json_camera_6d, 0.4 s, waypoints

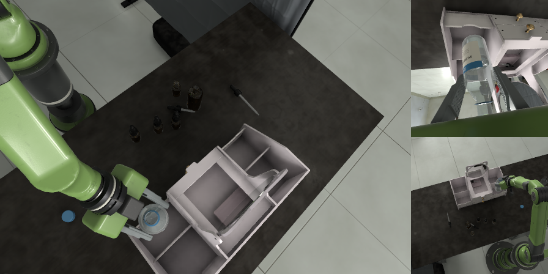R -100 167 541, 46 53 72, 44 -83 33, 56. Camera 766, 11 -34 -93
{"arm": {"position": [-0.100, 0.167, 0.541], "rotation": [-0.771, -0.167, 0.615, 0.443, -0.834, 0.328], "gripper": 0.056}}

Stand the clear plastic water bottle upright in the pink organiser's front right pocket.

{"arm": {"position": [-0.088, 0.179, 0.538], "rotation": [-0.770, -0.144, 0.621, 0.439, -0.827, 0.352], "gripper": 0.048}}
